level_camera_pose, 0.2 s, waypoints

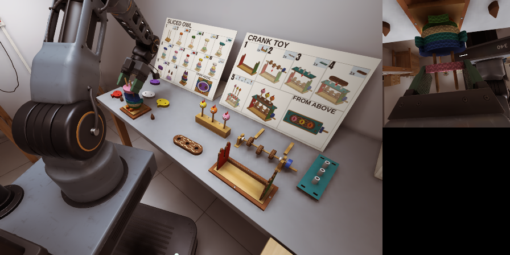R -255 360 650, -43 69 -58, 81 0 -59, 69. Base. Camera 1227, -1 67 75, 100 2 0
R436590412457569442581500441069 B500500500

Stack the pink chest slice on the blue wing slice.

R436593412459573445580500439066
